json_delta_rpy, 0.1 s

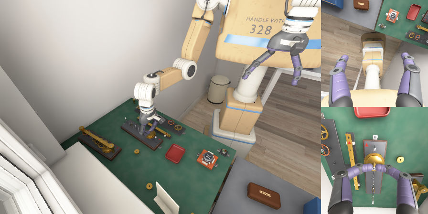R 396 -442 900, -1 0 -100, 94 -35 -1, 3, tips 0 -11 130, 0 8 130. L 283 -29 1191, 0 0 -100, 0 -100 0, 126, tips 0 75 146, 0 -74 147. Base. Camera 822 -237 1448, -73 -25 -64, -31 95 -2

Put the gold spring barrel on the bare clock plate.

{"right": {"position": {"x": -0.1, "y": 0.0, "z": -1.4}, "grip": 0.00}}
